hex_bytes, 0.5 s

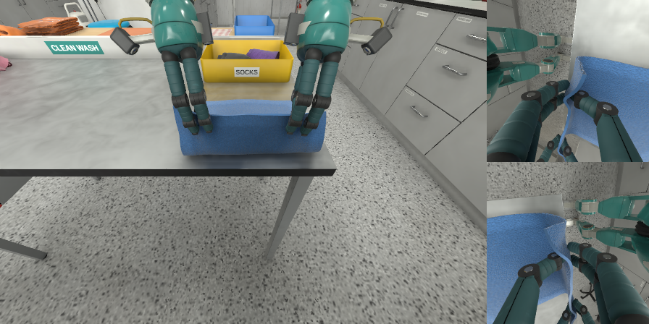R 88 159 228, -12 92 -38, -5 -39 -92, 0, tips 0 -7 146, 12 7 148, -12 7 148. L -68 159 230, 13 92 -38, -5 39 92, 0, tips 0 7 146, 12 -5 148, -12 -7 148. Base. Head 0 48. Camera 1037, 0 74 67, 100 0 0

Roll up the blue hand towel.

7FC6878685637B18A3FFF8008008008008008008008008007F699185DA877BA75CFFF800800800800800800800800800800800800800800
